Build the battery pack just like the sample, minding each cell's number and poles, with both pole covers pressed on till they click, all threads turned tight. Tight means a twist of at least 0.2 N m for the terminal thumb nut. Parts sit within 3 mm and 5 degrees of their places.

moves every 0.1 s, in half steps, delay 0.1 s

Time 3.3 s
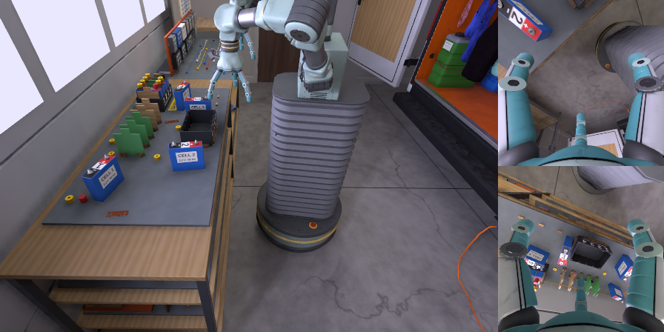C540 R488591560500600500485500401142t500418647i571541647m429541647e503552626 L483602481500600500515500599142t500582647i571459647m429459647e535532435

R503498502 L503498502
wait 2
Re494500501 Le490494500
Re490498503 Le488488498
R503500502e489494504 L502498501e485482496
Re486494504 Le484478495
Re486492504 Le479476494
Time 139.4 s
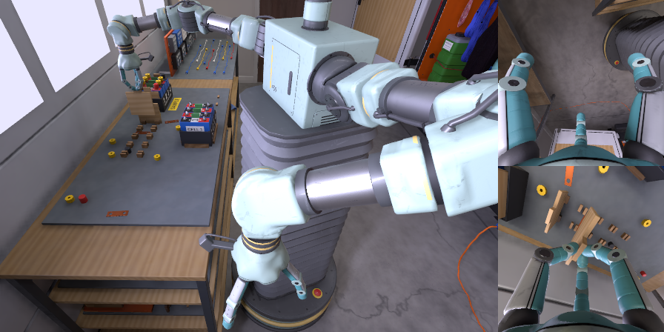C540 R377614531499600500498500400003t500488647i506506644m494506644e448548541 L502621310500600500466500594142t500582647i571459647m429459647e562526296

R622414446t500524485i489483488m511481488
R639444437
R649464431
R655478429t500523486i482487485m519486484
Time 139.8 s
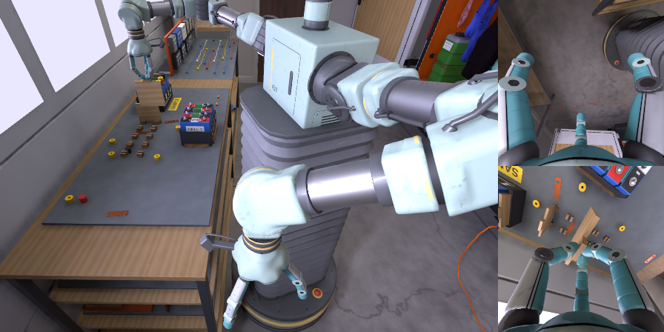C540 R397603522499600500498500400003t500488647i506506644m494506644e461545554 L502621310500600500466500594142t500582647i571459647m429459647e562526296

R658484429
R660488427
R655496429
R651508431
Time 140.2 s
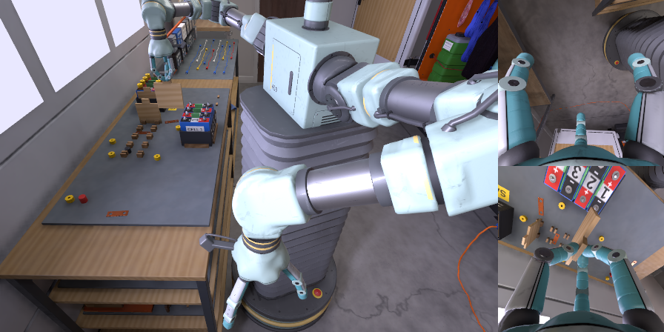C540 R421601511499600500498500400003t500488647i506507643m495507644e471549562 L502621310500600500466500594142t500582647i571459647m429459647e562526296

R631524441500500497500
R599540456
R562546473
R533538488
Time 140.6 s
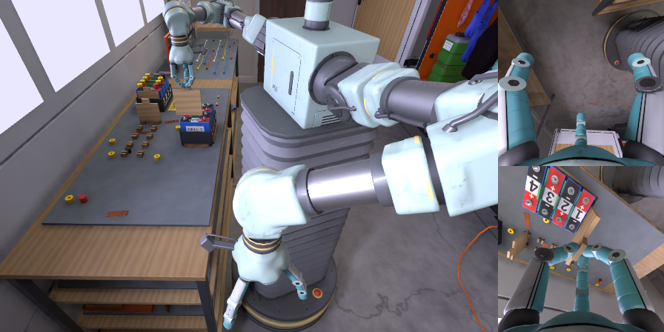C540 R439606503499600501498501400003t500488647i506507643m495507644e474552564 L502621310500600500466500594142t500582647i571459647m429459647e561526296

R514524496
R506512499
hold
hold
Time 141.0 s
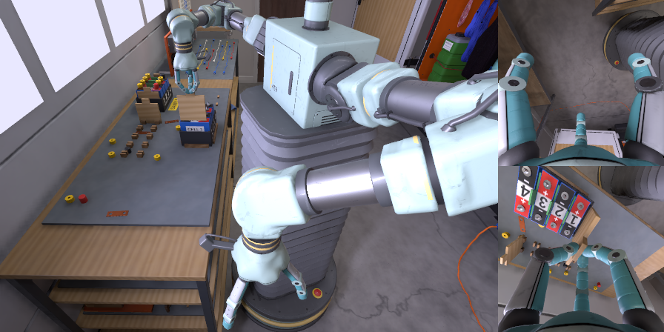C540 R440610502500600500498500400003t500488647i506507643m495507644e474553564 L502621310500600500466500594142t500582647i571459647m429459647e561526296

hold
R501508496504500501500e488488493
R499520492507500501500e477482487
R499530492
R499536494506500499500
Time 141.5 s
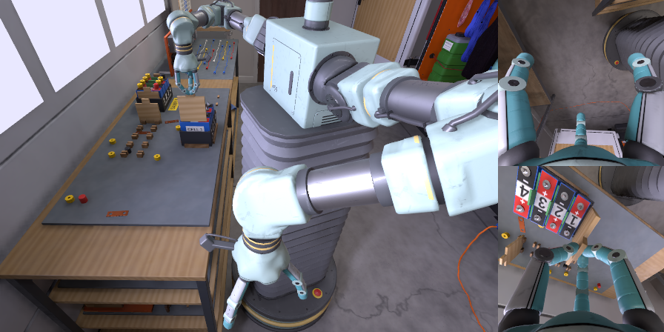C540 R440612502500600502498502400003t500488647i506507643m495507644e472551562 L502621310500600500466500594142t500582647i571459647m429459647e561526296

R502542501
R503544505
R503544505
R503538505
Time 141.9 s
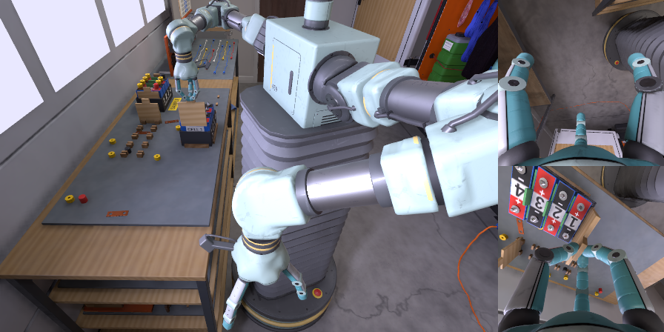C540 R440619502500600504498504400003t500488647i506507643m495507644e471552562 L502621309500600500466500594142t500582647i571459647m429459647e561526296

R503534502
R502528501
R502520501
hold
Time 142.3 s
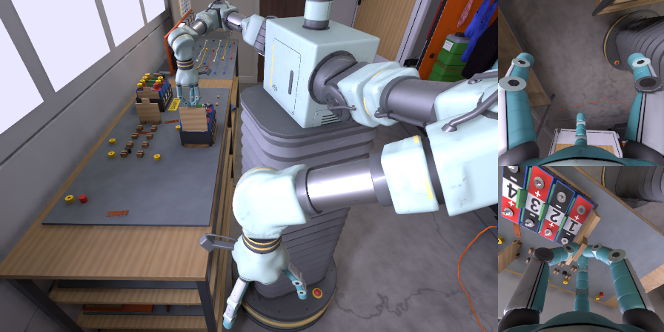C540 R440625502500600504498504400003t500488647i506507643m495507644e470554562 L502621310500600500466500594142t500582647i571459647m429459647e561526296

hold
hold
hold
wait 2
R500498500
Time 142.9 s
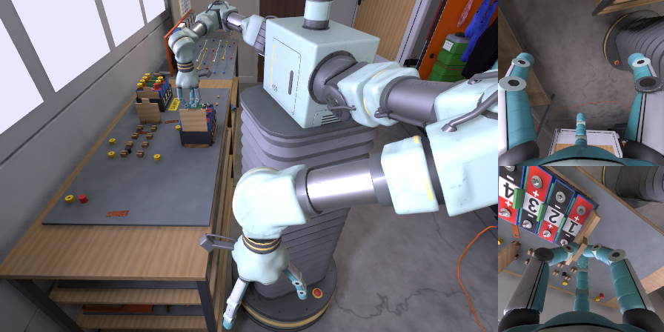C540 R440626502500600504498504400003t500488647i506507643m495507644e470554562 L502621310500600500466500594142t500582647i571459647m429459647e561526296

hold
Rt500522487m518484484
R502496501
hold
Rm519486484
hold
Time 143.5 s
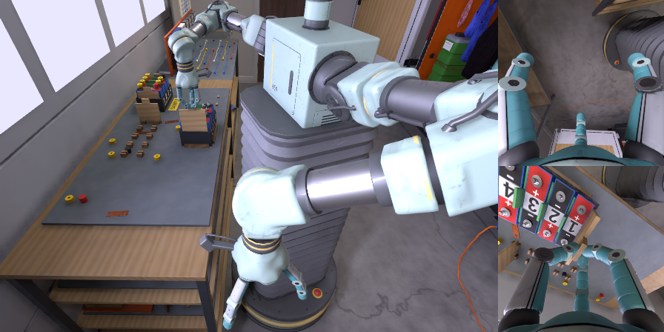C540 R440626502500600504498504400003t500488647i506507643m495507644e470554562 L502621310500600500466500594142t500582647i571459647m429459647e561526296

R503504500
R503518500502500501500
R503538500504500501500
R503556500
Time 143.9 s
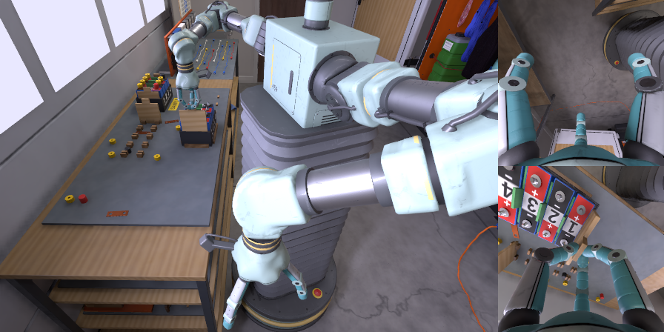C540 R440628502500600505498505400003t500488647i506507643m495507644e469554561 L502621310500600500466500594142t500582647i571459647m429459647e561526296

R503566500
R503566500
R502556501
R502542501
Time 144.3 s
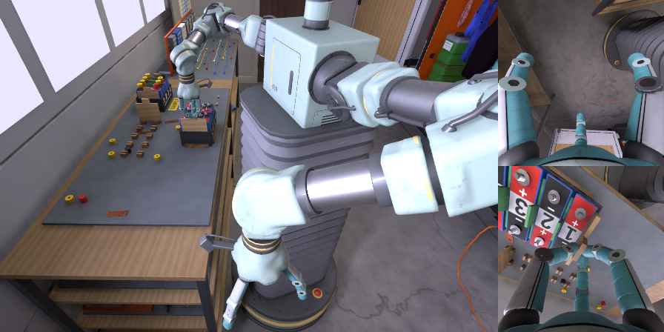C540 R440639502500600506498506400004t500488647i506507643m495507644e466556559 L502621309500600500466500594142t500582647i571459647m429459647e561526296

R502528501
hold
hold
hold
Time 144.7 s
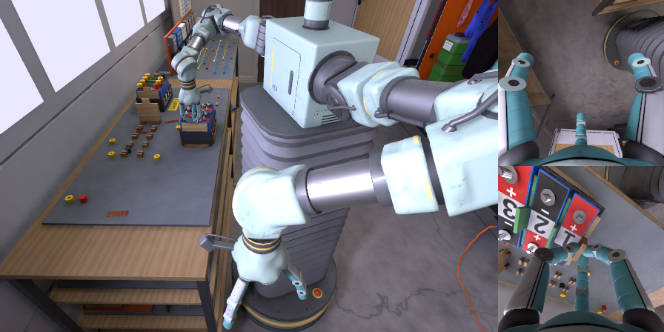C540 R440642502500600506498506400003t500488647i506507643m495507644e465557558 L502621310500600500466500594142t500582647i571459647m429459647e561526296

hold
Rt500520489i485488488m516487487 Lt500492500i493504500m507504500
Rt500507495i497494496m504494495 Lt500488500i489506500m511506500
Rt500492499i511503502m489503501 Lt500489500i490506500m510506500
Rt500487500i516506503m484506502 Lt500491500i491505500m509505500
Rt500487500i517507504m482507503 Lt500494500i490506500m510506500
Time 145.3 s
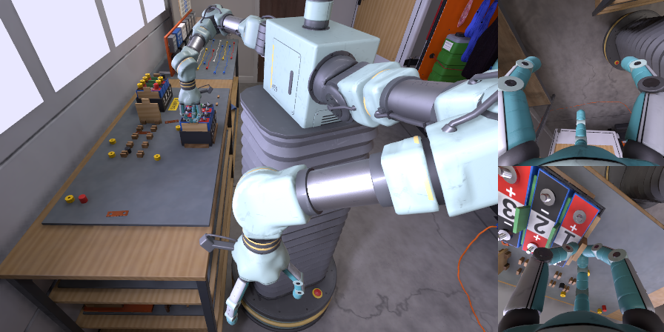C540 R440642502500600506498506400015t500482646i512509644m488509644e465557558 L502621310500600500466500594122t500569647i560466647m440466647e561526296

Rm487505503 Lt500495500i490506500m510506500
Rt500497500i504502501m495502501 Lt500495500i491505500m509505500
Rt500501500m500500501 Lt500493500i490506500m510506500
Rt500501500i499499500m501499500 Lt500492500i490506500m510506500
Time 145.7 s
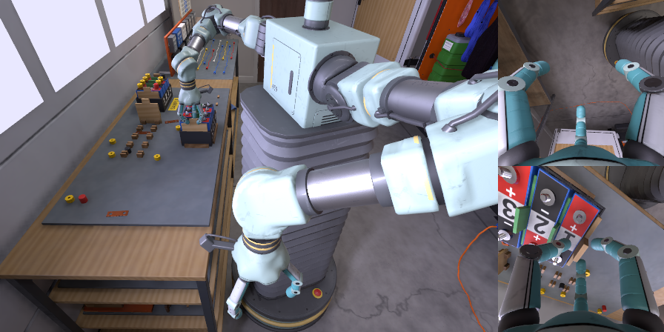C540 R440642502500600506498506400037t500474646i523513647m477513647e465557559 L502621310500600500466500594103t500563647i550471647m450471647e561526296

Lt500492500i490506500m510506500
Lt500492500i490506500m510506500
Lt500492500i490506500m510506500
Rm501500500 Lt500492500i489506500m511506500
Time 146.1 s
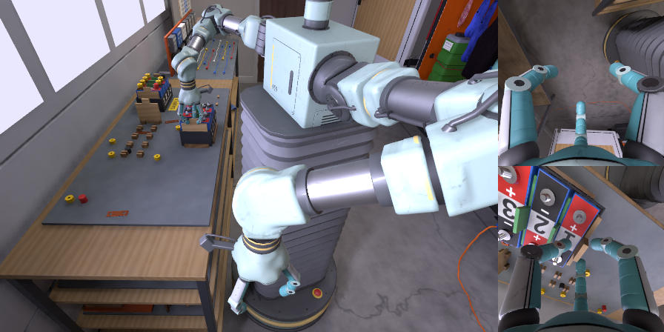C540 R440642502500600506498506400035t500475646i522513647m478512647e465557559 L502621310500600500466500594079t500553647i538478647m462478647e561526296

Lt500491500i489506500m511506500
Lt500489500i489506500m511506500
Lt500488500i495503500m505503500
Lt500487500i495503500m505503500
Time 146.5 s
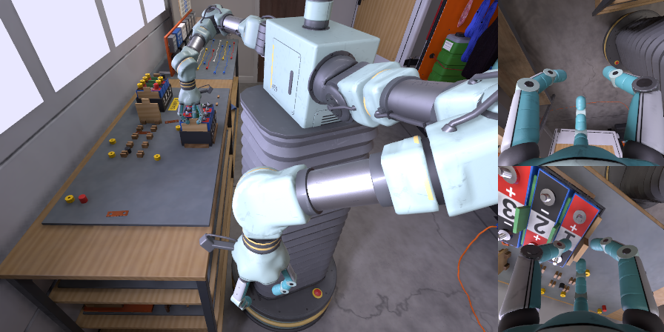C540 R440642502500600506498506400034t500475646i522513647m478512647e465557559 L502621310500600500466500594052t500542647i526485647m474485647e561526296

Lt500487500i496502500m504502500
Lt500496499i494503498m506503498
Lt500485494i480512490m520512490
Lt500496499i497502499m503502499
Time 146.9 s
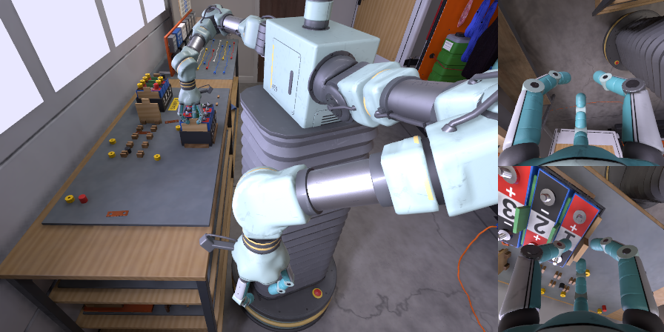C540 R440642502500600506498506400034t500475646i522513647m478512647e465557559 L502621310500600500466500594036t500530647i521488646m479488646e561526296

Lt500487496i487508494m513508494
Lt500504503i510494505m490494505
Lt500502502
Lt500505503
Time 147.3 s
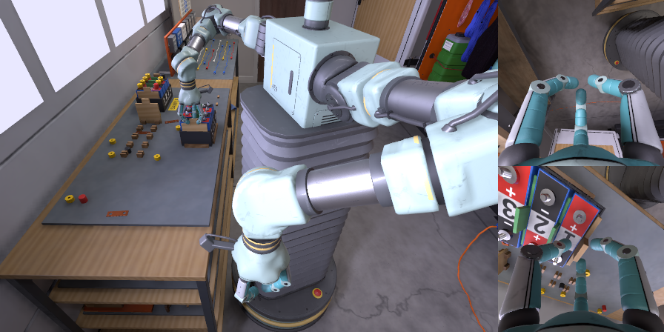C540 R440642502500600506498506400034t500475646i522513647m478512647e465557559 L502621310500600500466500594019t500522645i513492644m487492644e561526296

hold
R503490500
R502476501
R498454503
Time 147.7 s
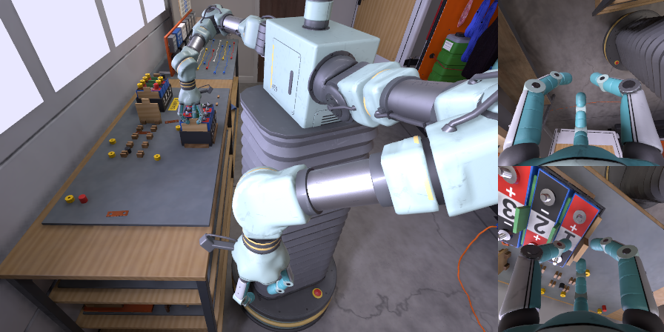C540 R440642502500600506498506400034t500475646i522513647m478512647e466557559 L502621310500600500466500594033t500525647i521488647m479488647e561526296

R491434511497500500500
R482420519494498501500
R475416529492496501500
R472422532491496498500
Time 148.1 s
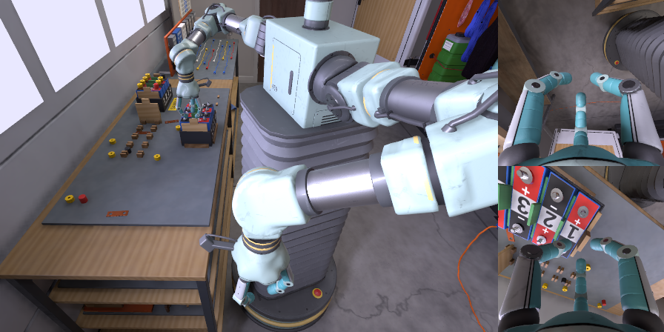C540 R438632503500600504499504400034t500475646i522512647m478512647e471556562 L502621309500600500466500594034t500525647i521488647m479488647e561526296

R474436530493498499500
R481456521496498499500
R489474511
hold
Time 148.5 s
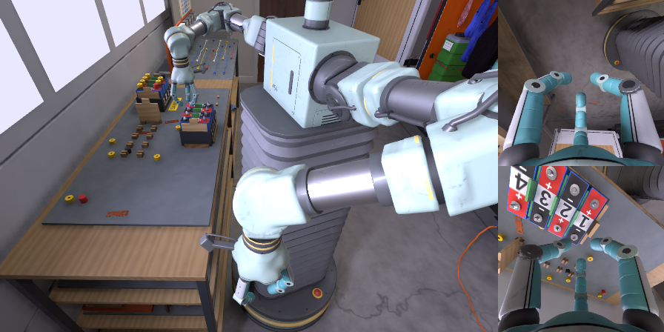C540 R434623508500600500500500400034t500475646i522512647m478512647e475555564 L502621310500600500466500594034t500525647i521488647m479488647e561526296

hold
hold
hold
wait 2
L503498500
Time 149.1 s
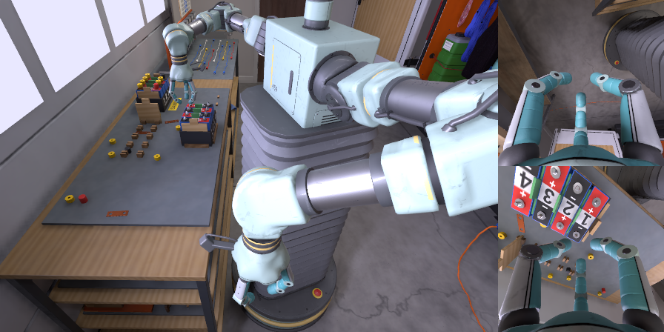C540 R433622508500600500501500400034t500475646i522512647m478512647e475555564 L502621309500600500466500594034t500525647i521488647m479488647e561526296

hold
L504500498
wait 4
B500498493
B500495481
B499490467
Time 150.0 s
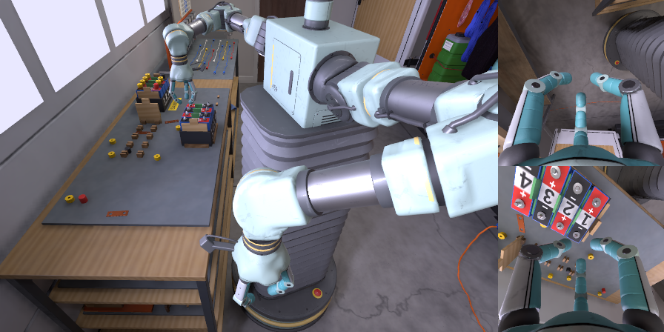C540 R434622509500600501499501400034t500475646i522512647m478512647e477555566 L501622310500600500468500595034t500525647i521488647m479488647e558526296

L501494506 B499487455
B499483443
B499481433
B498478426
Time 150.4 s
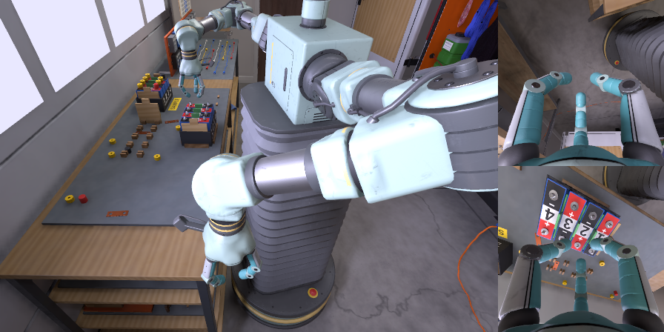C540 R444622530500600501486501401034t500475646i522512647m478512647e497555582 L483622323500600500481500598034t500525647i521488647m479488647e535526302

B498477422
B498477421
B498477422
B497478425
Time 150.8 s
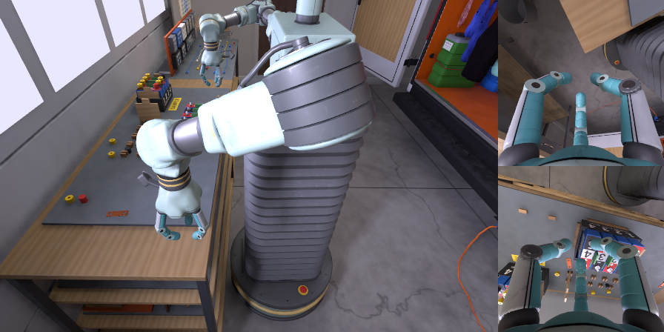C540 R465622559500600500464500407034t500475646i522512647m478512647e528555598 L457621349500600500503500600034t500525647i521488647m479488647e504526317

B498480431
B498483439
B499486450
R501496496500500500500 B499489462
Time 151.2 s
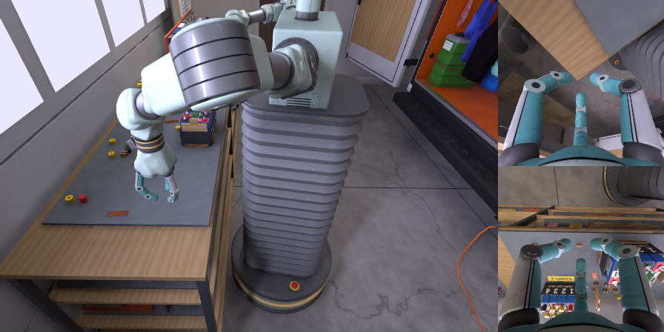C540 R490622582500600500446500416034t500475646i522512647m478512647e556555606 L440621378500600500523500597034t500525647i521488647m479488647e482526334

B500493476
B500497488
B501498491
B503495482
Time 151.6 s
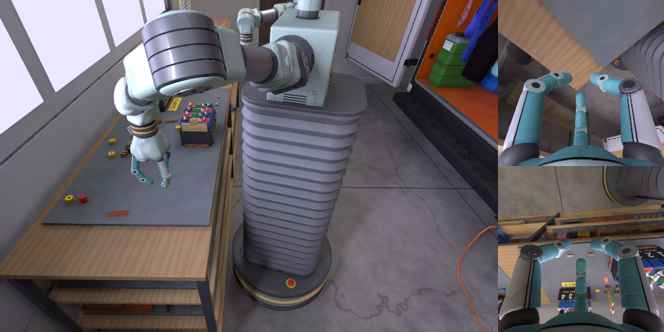C540 R497622586500600500442500419034t500475646i522512647m478512647e564555607 L436621385500600500528500596034t500525647i521488647m479488647e476526339

B505492468
B507488454
B509485443
B510482433
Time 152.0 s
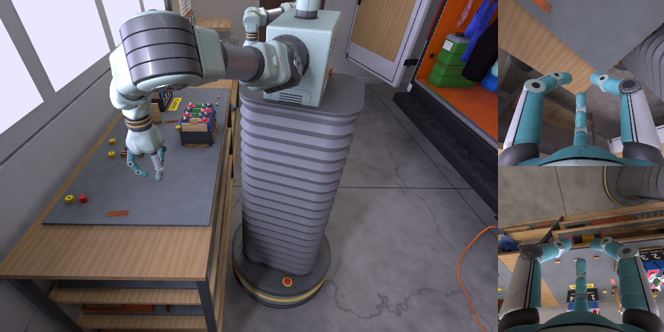C540 R511622596500600500432500426034t500475646i522512647m478512647e580555609 L426622403500600500540500592034t500525647i521488647m479488647e460526354

B511481426
B511480422
B511480420
B511480421
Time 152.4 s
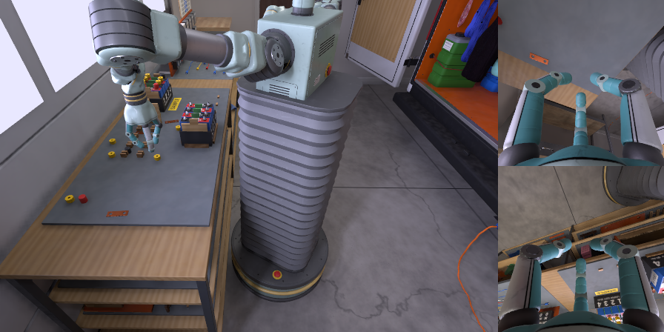C540 R535622608500600500420500440034t500475646i522512647m478512647e609555607 L416622435500600500556500583034t500525647i521488647m479488647e437526383

B511480425
R501498498 B510482432
B508484440
B507488450
